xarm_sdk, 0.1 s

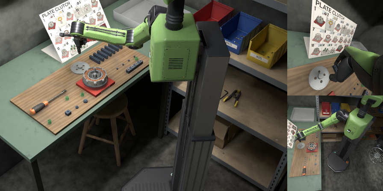R 454 -502 1005, 0 1 -100, -8 -100 0, 22, tips 15 21 125, 15 73 126, 6 44 74, -10 40 66. Base. Camera 297 1258 2317, -8 -72 -69, -100 8 4
arm.set_servo_cartesian([453.8, -502.2, 1005.0, -179.7, 0.3, -4.4])
arm.set_gripper_position(197)
arm.move_thumb(14.8, 21.0, 124.6)
arm.move_index(15.0, 73.0, 125.7)
arm.move_middle(6.1, 43.6, 74.1)
arm.move_ring(-9.8, 40.2, 65.7)
base.move(0.0, 0.0, 0.0)

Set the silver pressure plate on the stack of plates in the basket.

arm.set_servo_cartesian([454.0, -501.5, 979.8, -179.9, 0.3, -4.4])
arm.set_gripper_position(191)
arm.move_thumb(14.7, 21.1, 124.6)
arm.move_index(14.8, 72.4, 125.7)
arm.move_middle(6.5, 43.9, 74.2)
arm.move_ring(-9.8, 40.9, 65.3)
